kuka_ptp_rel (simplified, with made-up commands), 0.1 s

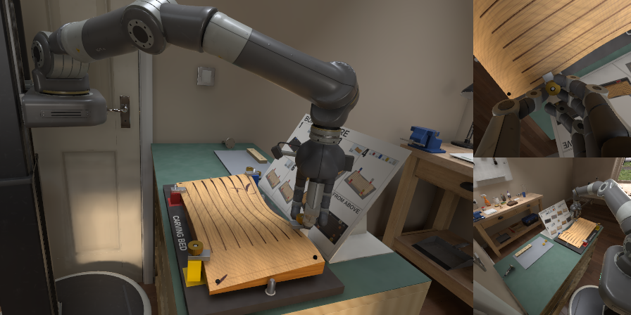R joints 65 72 34 44 -58 84 -111, 513 -602 99, 0 0 -100, 71 71 0, 13, tips 0 -18 174, 30 11 177, 0 18 178, -30 -4 172. Torso joints 856. Base. Camera 71 -995 407, 49 81 -32, 87 -49 9

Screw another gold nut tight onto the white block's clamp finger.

PTP_REL {A1 -0.12, A2 -0.03, A3 -0.52, A4 -0.15, A5 0.59, A6 0.01, A7 3.72}
GRIP(0.0)
